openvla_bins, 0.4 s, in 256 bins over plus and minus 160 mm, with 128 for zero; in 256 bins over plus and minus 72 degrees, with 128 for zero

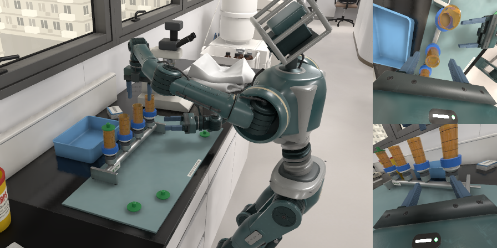R -83 -3 1582, -100 2 -8, -8 -47 88, 72. L -190 -113 1489, -3 89 46, 97 13 -20, 72. Base. Camera 1662, 3 -89 -45

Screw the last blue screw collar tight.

136 111 161 127 128 127 167 147 105 172 131 56 91 167 128 128 128
